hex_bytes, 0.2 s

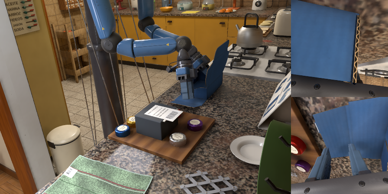R 146 498 1019, 3 91 -42, 54 34 77, 39. L 309 513 1249, 61 68 -40, 55 0 83, 13. Base. Camera 542, -3 43 90, 100 8 0

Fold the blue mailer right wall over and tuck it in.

7DE73C8314647BA92BAF5800800800800800800EA1800800800
